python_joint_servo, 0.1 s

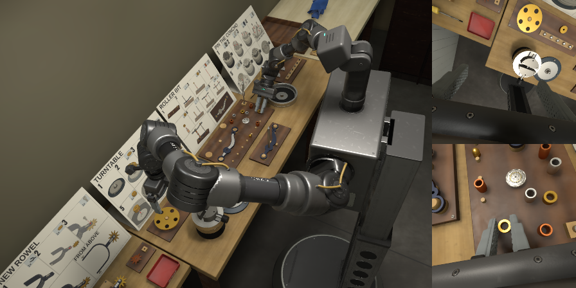R joints 72 59 -124 65 -19 45 -146, 486 -470 881, 11 63 -77, 99 -17 0, 20. L joints 128 33 -128 95 -72 30 147, 549 315 1230, 0 0 -100, 0 -100 0, 110. Torso joints 879. Base. Camera 34 868 2261, 32 -58 -75, -93 -36 -12
right.servo_j([1.257, 1.029, -2.164, 1.134, -0.335, 0.793, -2.549])
right.gripper.move(0.020)
left.servo_j([2.230, 0.572, -2.228, 1.661, -1.261, 0.516, 2.558])
left.gripper.move(0.110)
torso.move(0.879)
base.move(0.000, 0.000, 0.000)

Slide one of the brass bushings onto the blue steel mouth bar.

right.servo_j([1.366, 1.117, -2.169, 1.330, -0.406, 0.686, -2.527])
right.gripper.move(0.000)
left.servo_j([2.231, 0.575, -2.227, 1.665, -1.261, 0.515, 2.559])
